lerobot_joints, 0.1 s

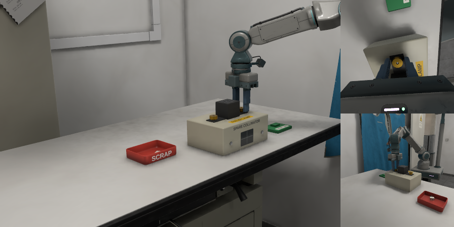R joints 40 43 56 84 -37 73 -55, 620 -56 111, 0 -1 -100, -97 24 0, 35. Torso joints 399. Camera -75 1117 431, 64 -73 -24, -76 -65 -4
{"j1.pos": 39.9, "j2.pos": 43.3, "j3.pos": 56.3, "j4.pos": 84.0, "j5.pos": -37.0, "j6.pos": 72.7, "j7.pos": -55.5, "grip.pos": 31, "t1.pos": 398.7}

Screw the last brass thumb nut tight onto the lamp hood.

{"j1.pos": 40.8, "j2.pos": 44.5, "j3.pos": 58.7, "j4.pos": 84.1, "j5.pos": -39.3, "j6.pos": 73.5, "j7.pos": -68.5, "grip.pos": 13, "t1.pos": 398.8}
